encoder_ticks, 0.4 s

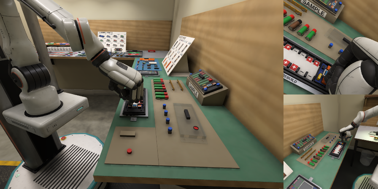R joints 4 -7 127 26 37 -58, 535 64 869, -3 9 -100, 94 33 0, 0, tips 30 63 114, 24 71 178, 9 62 106, -14 57 94, -31 55 84. Torso joints 347. Base. Camera 749 -343 1143, -32 83 -46, 93 37 1
2097,1964,3496,2349,2474,1391,0,30,63,114,24,71,178,9,62,106,-14,57,94,-31,55,84,347,0,0,2048

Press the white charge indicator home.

2079,1987,3463,2327,2470,1427,0,30,63,114,24,71,177,9,62,106,-14,57,94,-31,55,84,347,0,0,2048
